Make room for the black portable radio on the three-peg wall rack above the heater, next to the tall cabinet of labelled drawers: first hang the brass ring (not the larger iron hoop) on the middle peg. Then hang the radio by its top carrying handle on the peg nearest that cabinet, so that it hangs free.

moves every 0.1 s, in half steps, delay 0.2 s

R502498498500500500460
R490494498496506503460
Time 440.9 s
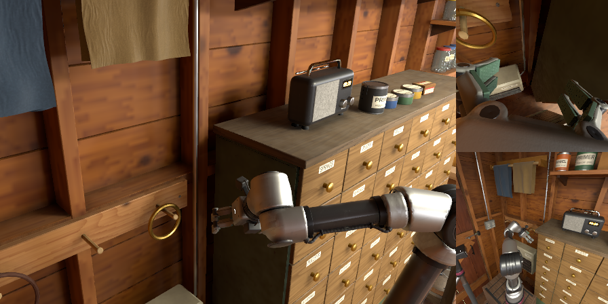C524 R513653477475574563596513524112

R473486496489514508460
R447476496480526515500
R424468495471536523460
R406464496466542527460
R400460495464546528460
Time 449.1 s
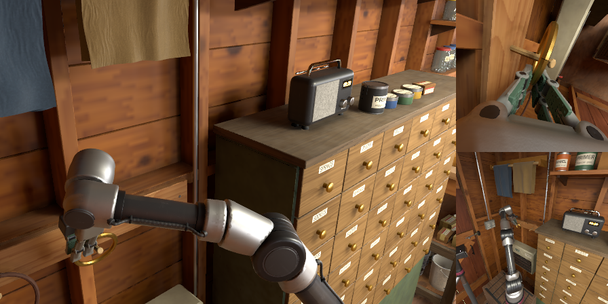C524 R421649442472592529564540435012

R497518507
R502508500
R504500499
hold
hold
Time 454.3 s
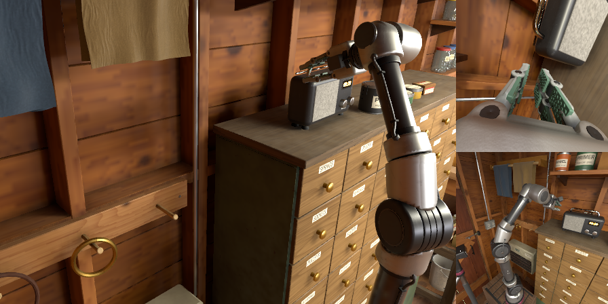C524 R563558520444541572529591471022

R595478565507502505500
R590478559507502505500
R572482548505502503500
R549488533505502503500
R524492515
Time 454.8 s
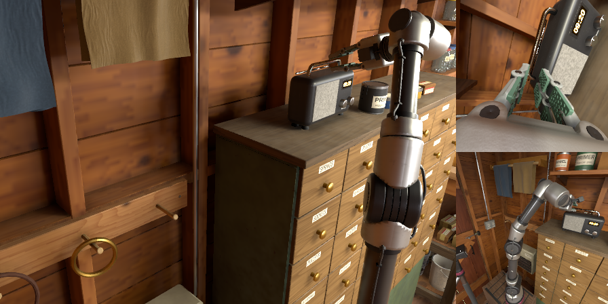C524 R584553535444535575526593475022

R510494500
R501496496500500500500
hold
hold
hold
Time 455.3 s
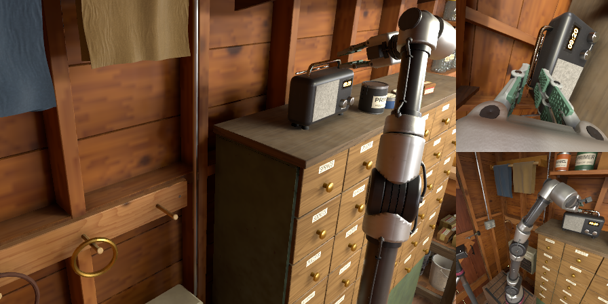C524 R588553538444534575525594476022

hold
hold
R497496492
R497496490
R497494490
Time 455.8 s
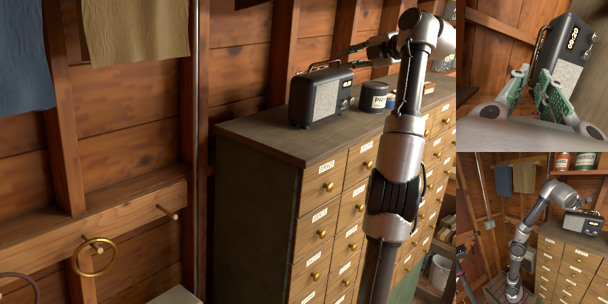C524 R588553537444534575525594476022

R499496492
hold
hold
hold
R485502508500498500500
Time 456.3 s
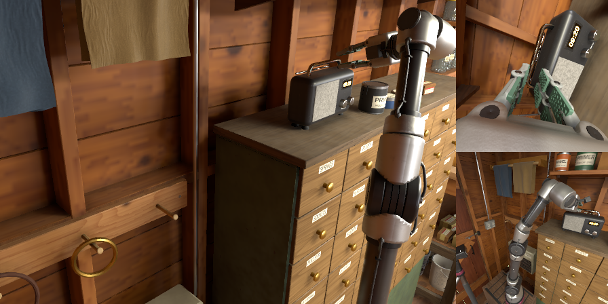C524 R587552537444534576525594476022

R468508519498494502500
R454514531498492502500
R452514533498492502500
R456514531
R466512527500498500500
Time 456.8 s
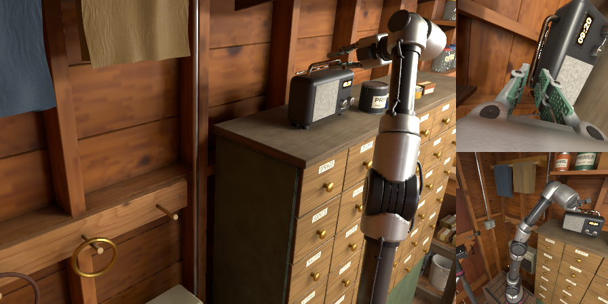C524 R579555543440534572525594476022

R473510524
R475510524
R479510521
R480508517
R489502508
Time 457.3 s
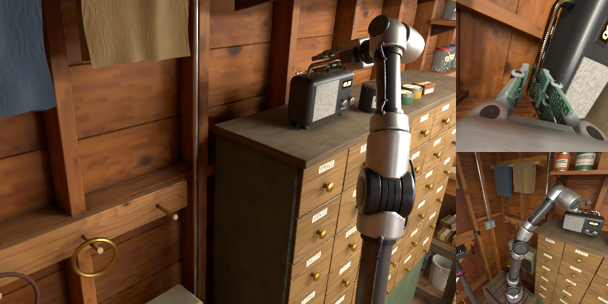C524 R572559550439534572525594476022

hold
hold
R501496496500500500478
hold
hold
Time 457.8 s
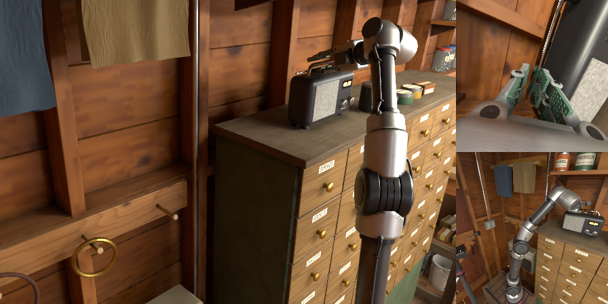C524 R570560552439534572525594476022

hold
hold
hold
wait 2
R497478494
R492464487
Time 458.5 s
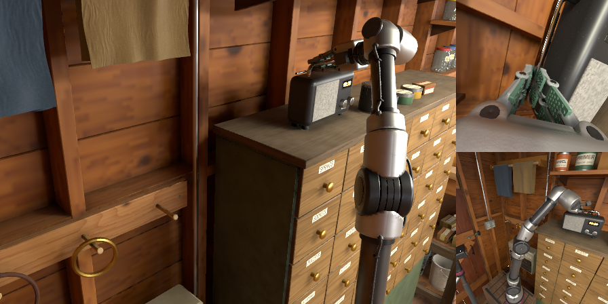C524 R570560552439535572525594476011

R475462465
R452464438
R433474415506500499500
R425484406
R421490405504500499500
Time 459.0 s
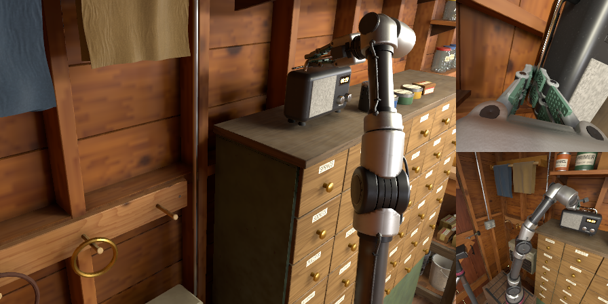C524 R565555548439535571524594475011

R421492405
R421492405
R421492405502498500500
R419492407
R419492407
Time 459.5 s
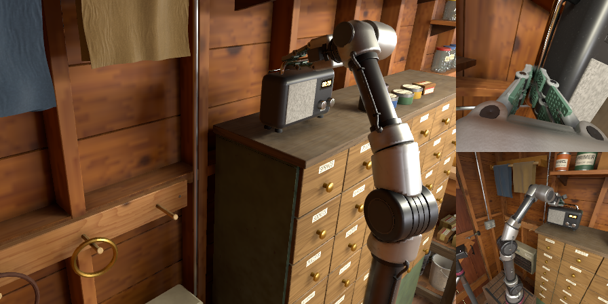C524 R544555524441535573524594475011

R421492407504498499500
R421492407
R419492407
R420494409
R420496409
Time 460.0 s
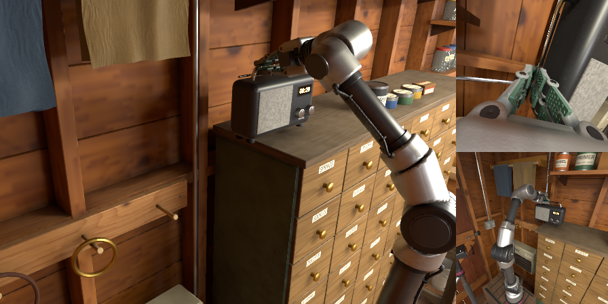C524 R526554504442535574524594474011

R420496409504498499500
R420498411
R420504411
R422516415
R425530416504500497500
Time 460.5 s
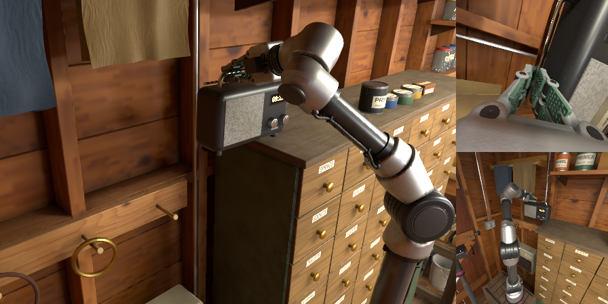C524 R503554479442534574523594474011

R432550425
R440568434
R454586450
R466600463
R478608477
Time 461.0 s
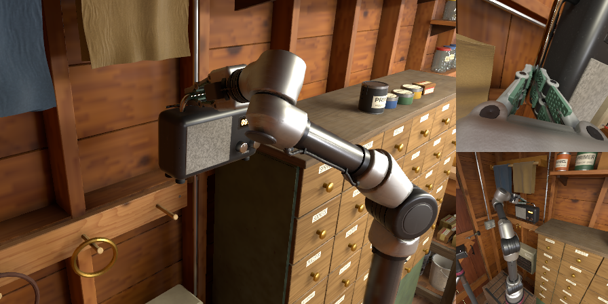C524 R487565462442533574522594475011

R488612488
R497614496
R502614502
R502612502
R502612500
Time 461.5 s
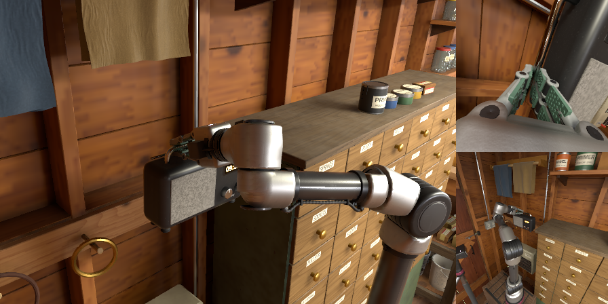C524 R481593456441533574522594475011

R502612498
R502610500
R502608500
R502604500
R500594500
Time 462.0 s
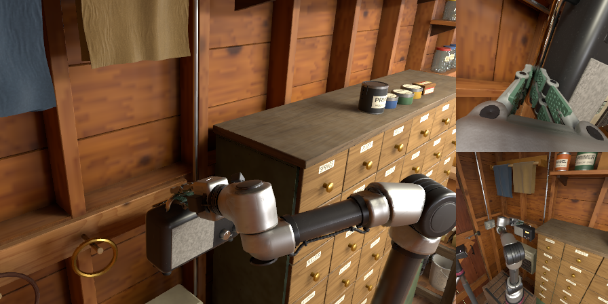C524 R480625457441533574522594475011

R500578500
R500556500
R500534500501500496500
R500514500
hold
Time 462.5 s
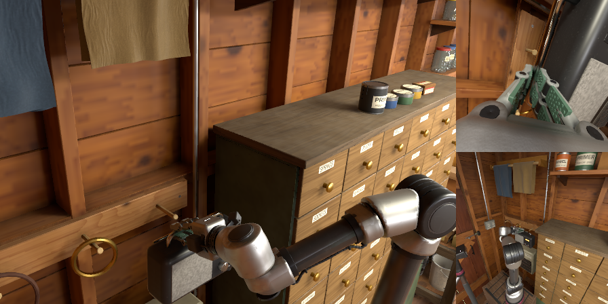C524 R480646458442534574522594475011

hold
hold
R504492497504500497500
hold
R504492497506500497500
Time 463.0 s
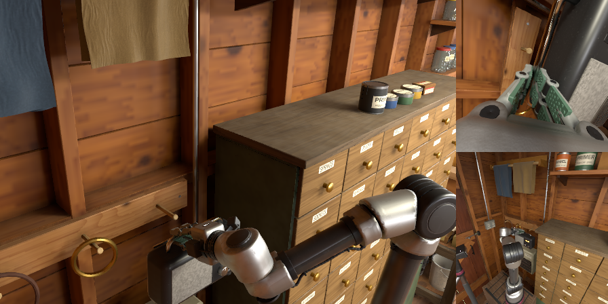C524 R480649458442535574523594474011

hold
hold
R493494507
R483494519
R474494530
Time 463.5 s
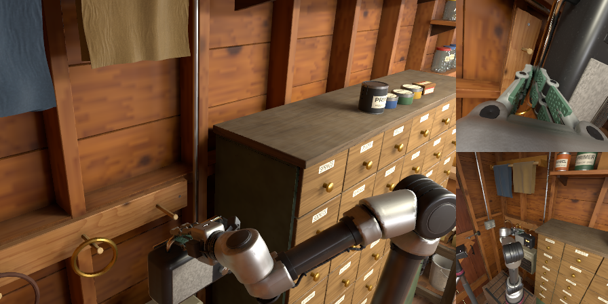C524 R480649458442534574524594475011

R473492532
R471490533
R472488528
R476488526
R479486523
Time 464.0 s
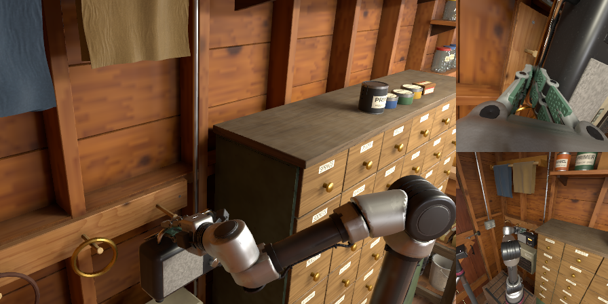C524 R472648466442534574524594475011

R481488521
R481490519
R482492517
R484494517
R484494517
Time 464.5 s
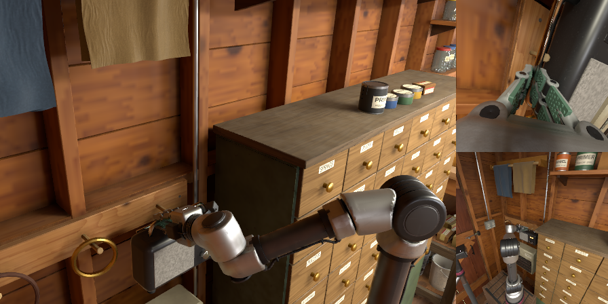C524 R466647472442534574524594475011

R484492517
R486496514
R490502512
R495506505
R500506500
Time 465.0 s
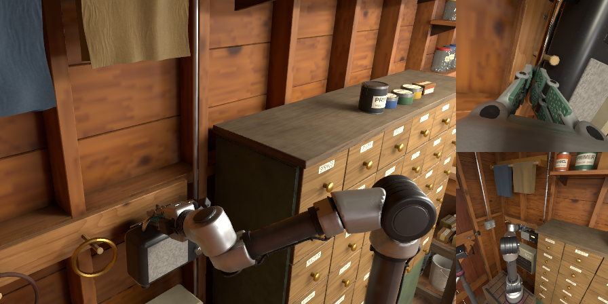C524 R461648477442534574524594475011

hold
hold
R504494497
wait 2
R504496497
hold
R504498497
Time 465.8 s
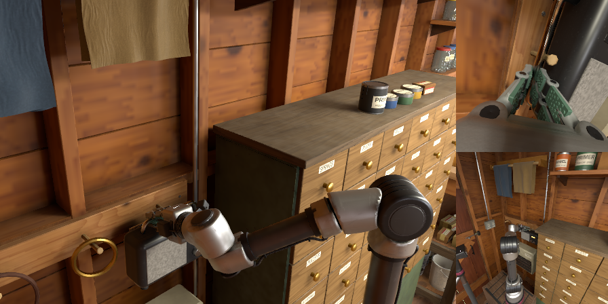C524 R461650478442534574524594476011

R504494497
hold
hold
hold
hold
hold
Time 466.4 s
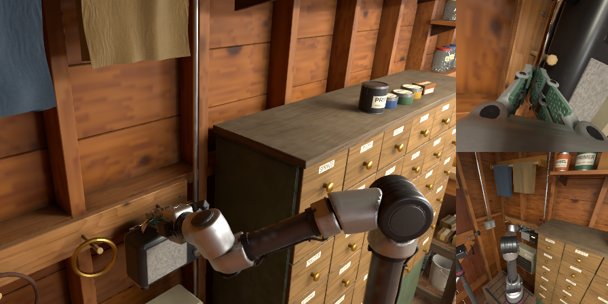C524 R461650478442534574524594476011

R502496498500500500510
hold
hold
hold
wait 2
R505498495
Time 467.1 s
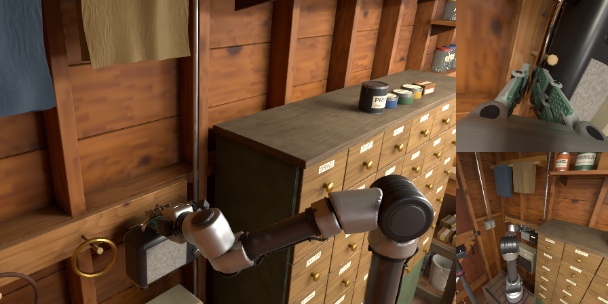C524 R461649478442534574524594475022

R516490483498500498500
R525482468
R536474454495500497500
R543470447493500493500
R549464438489500492500
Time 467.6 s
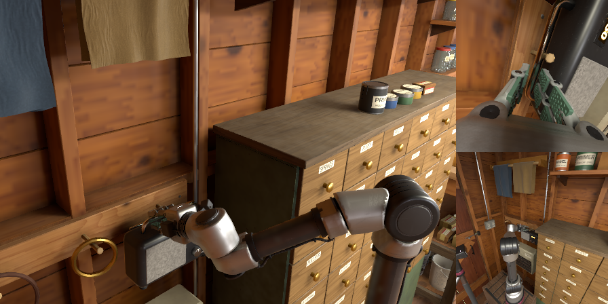C524 R464647474442535574525593474021

R554462431486502490540
R556462429488502490540
R553466433489500492540
R541472447491500493540
R529478463493500495540
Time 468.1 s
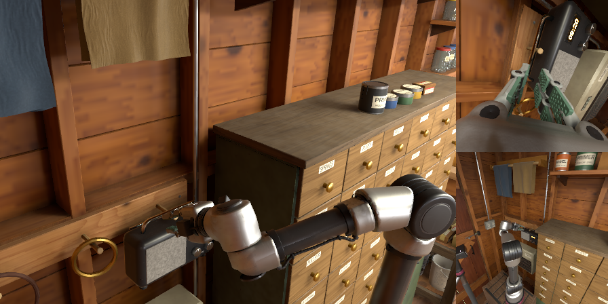C524 R477639458445546570531589466021

R515490480497500496528
hold
hold
hold
hold
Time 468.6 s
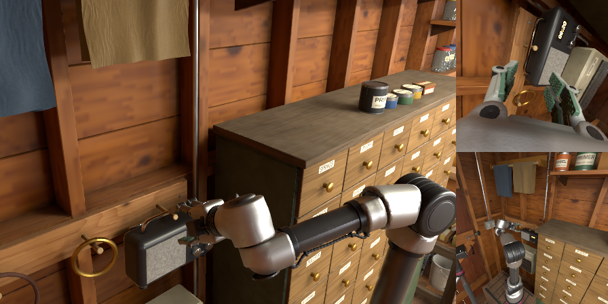C524 R482636452447550568534587463068

R502496498
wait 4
R502498500
R504498501
hold
hold
hold
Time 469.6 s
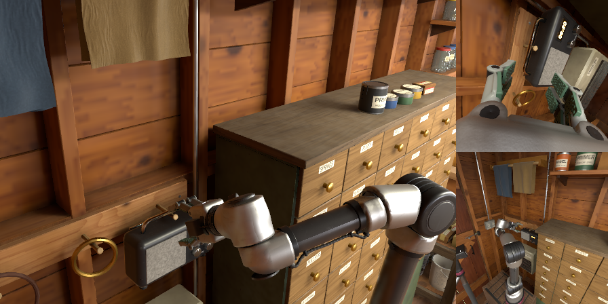C524 R482636452447550568534586463070

hold
hold
hold
hold
hold
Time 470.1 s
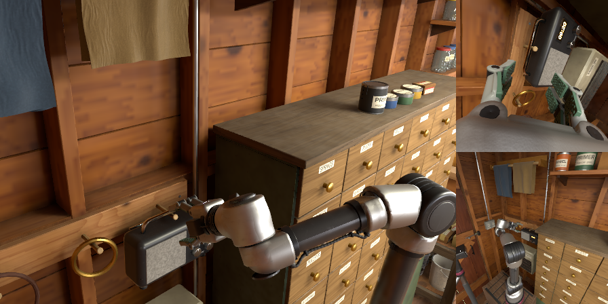C524 R482636452447550568534586463070

hold
hold
hold
hold
hold
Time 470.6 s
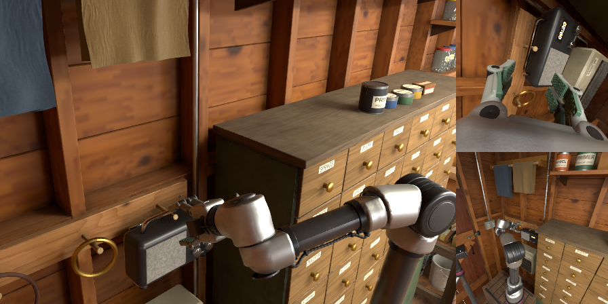C524 R482636452447550568534586463070

done
